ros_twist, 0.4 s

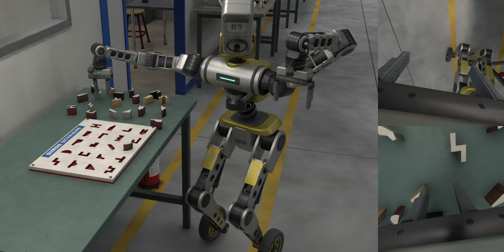R 262 -628 86, 4 4 -100, 51 -86 -1, 45. L 302 385 294, 0 0 -100, 0 -100 0, 110. Base. Camera 1714 1011 907, -72 -55 -42, -60 80 -1

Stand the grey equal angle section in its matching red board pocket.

right_twist: {linear: {x: -0.113, y: -0.185, z: -0.013}, angular: {x: -0.04, y: 0.06, z: 0.15}}
right_gripper: {position: 0.045}
left_twist: {linear: {x: 0.000, y: 0.000, z: 0.000}, angular: {x: 0.00, y: 0.00, z: 0.00}}
left_gripper: {position: 0.110}
cmd_vel: {linear: {x: 0.000, y: 0.000}, angular: {z: 0.000}}
